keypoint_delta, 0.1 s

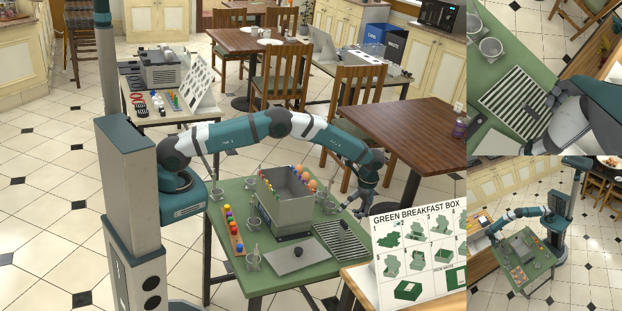R 457 900 1149, -57 80 -20, 75 60 26, 54, tips 15 0 125, 22 68 98, 5 70 104. Base. Camera 1033, 2 51 86, 100 -5 0

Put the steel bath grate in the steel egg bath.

R489505497497497499503503501t500500500i501500499m500500500 B500500500
